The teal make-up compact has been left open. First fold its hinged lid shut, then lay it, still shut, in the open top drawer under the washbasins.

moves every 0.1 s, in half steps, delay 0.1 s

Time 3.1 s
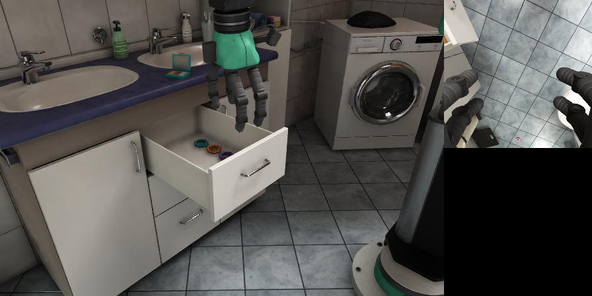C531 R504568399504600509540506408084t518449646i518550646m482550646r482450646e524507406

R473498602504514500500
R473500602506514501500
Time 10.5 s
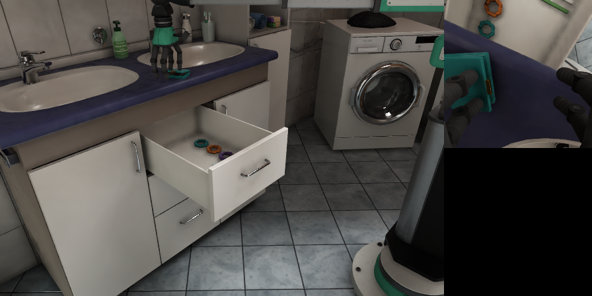C531 R452590538500600500466500406085t518449646i518550646m482550646r482450646e477529532

R500506500
R500508500
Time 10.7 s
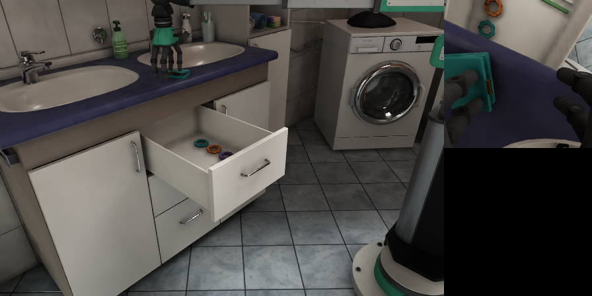C531 R452591538500600500466500406085t518449646i518550646m482550646r482450646e477529532

R500508500
R500508500
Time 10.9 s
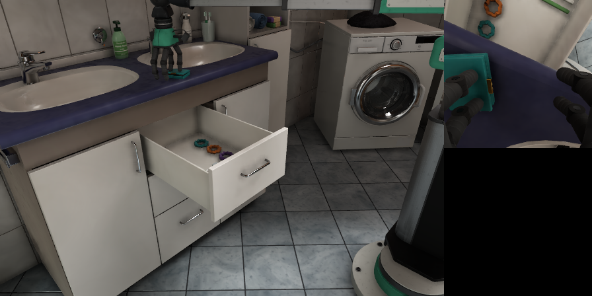C531 R452592538500600500466500406085t518449646i518550646m482550646r482450646e477530532

R500510500
R500510500498500499500
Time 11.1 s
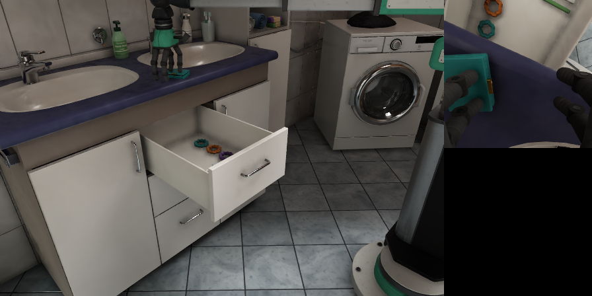C531 R453592538500600501466501406085t518449646i518550646m482550646r482450646e477531531

R499512502r500499501
R497502501500500500500e502500501
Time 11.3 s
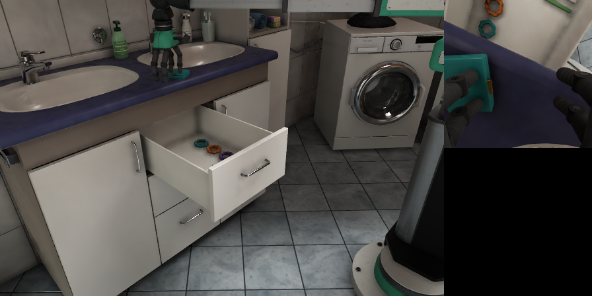C531 R453593538500600503466502406084t518449646i518550646m482550646r482450645e476532531

Rt500500501r500499502
hold
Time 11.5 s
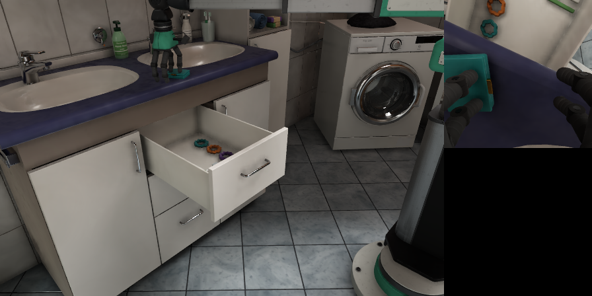C531 R452593537500600504466504406085t518449646i518550646m482550646r482449646e476532530

R501500503r500500502
hold
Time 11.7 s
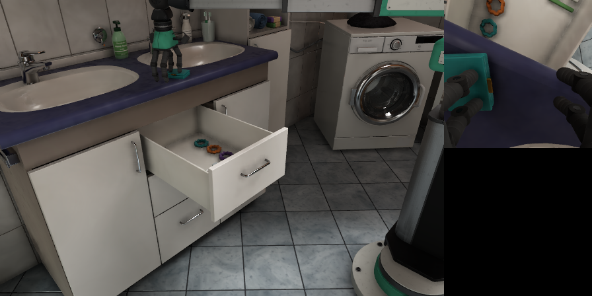C531 R452593538500600503466503406084t518449647i518550646m482550646r482449646e476532530

hold
R499502502499500497500
R499502502503500495500
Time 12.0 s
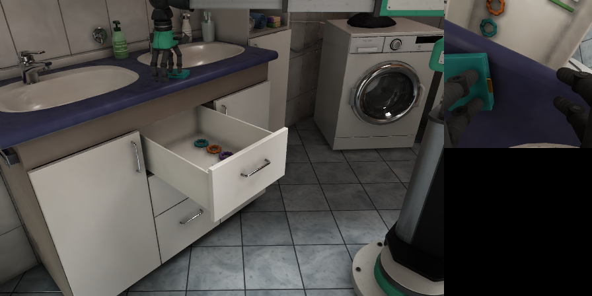C531 R452593538500600504466504406084t518449647i518550646m482550646r482450647e476532529

R501500505508502493500
R505498515513502494500
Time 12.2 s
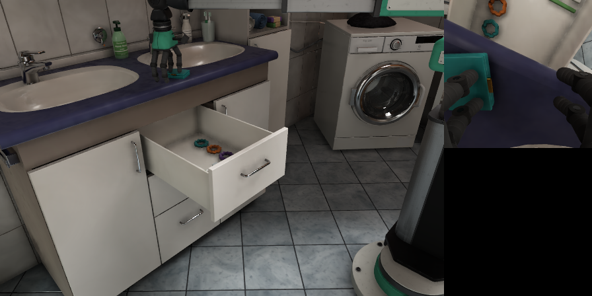C531 R452593538502600507466507406084t518449647i518550646m482550646r482449647e475532528

R511498529509500496500r500500499
R515498541
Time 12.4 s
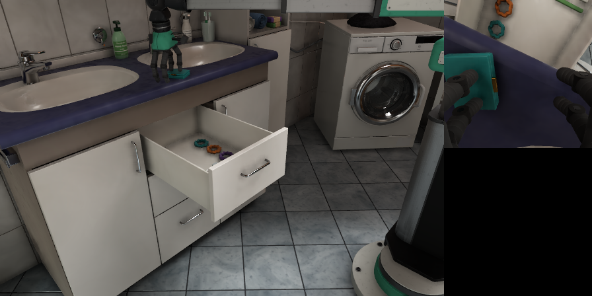C531 R453593540505599512466512407084t518449647i518550646m482550646r482449648e475532529

R518500548
R518500548497500501500
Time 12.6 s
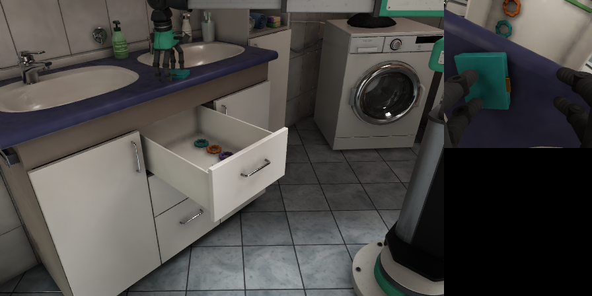C531 R455593545505599512466513407084t518449647i518550646m482550646r482449647e477532533

R513502538492500502500
R510502527485500505500
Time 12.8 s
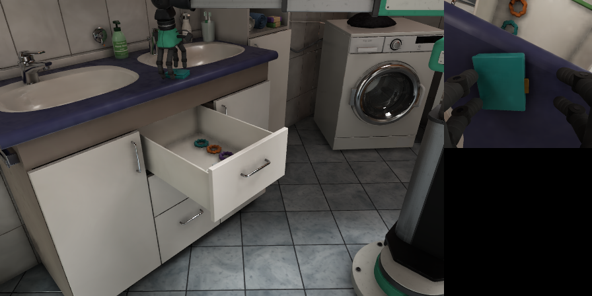C531 R457593550504599510466511406084t518449647i518550646m482550646r482449647e479532539

R508502518484500507500
R505500512488500505500
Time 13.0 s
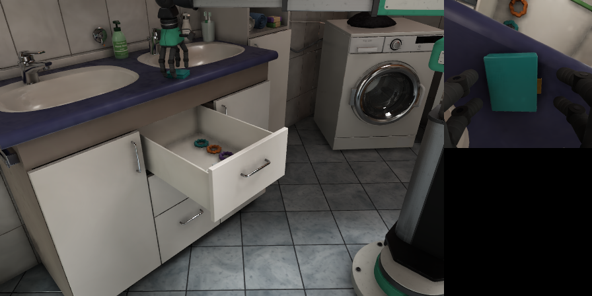C531 R458593552502600504466505406084t518449647i518550646m482550646r482449647e481532544

R500500507
R499500502497500501500
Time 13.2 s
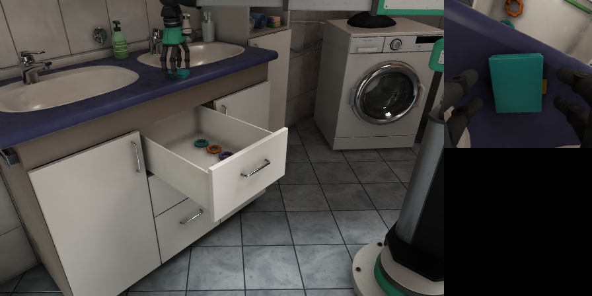C531 R458593553501600500466501406084t518449647i518550646m482550646r482449647e481532546

hold
hold
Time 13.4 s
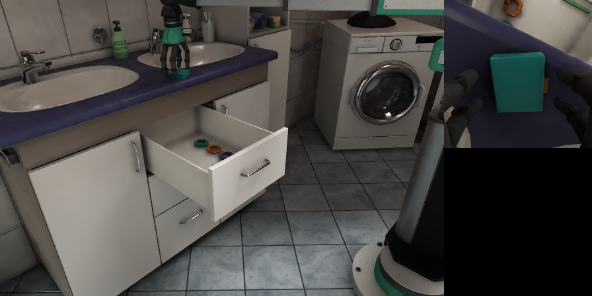C531 R458593553500600500466500406084t518449647i518550646m482550646r482449647e482532546

hold
R500508500e501508498
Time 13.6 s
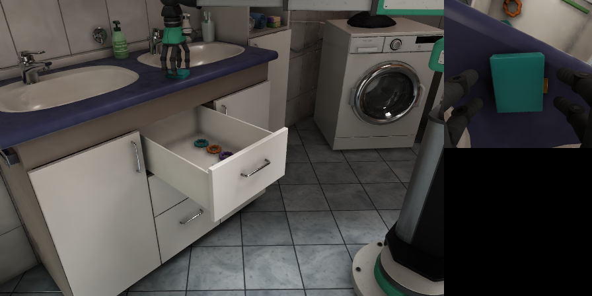C531 R458593553500600500466500406084t518449647i518550646m482550646r482449647e482532546

R500518500e501518498
R500520500e501520498
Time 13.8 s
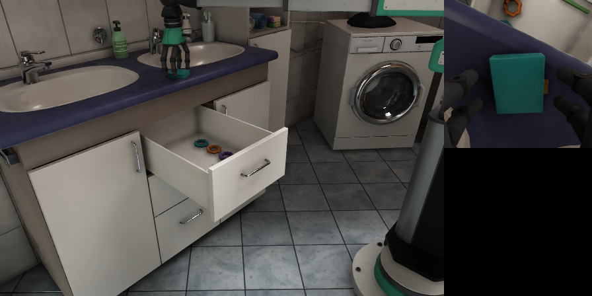C531 R458594553500600500466500406084t518449647i518550646m482550646r482449647e482532546

hold
hold
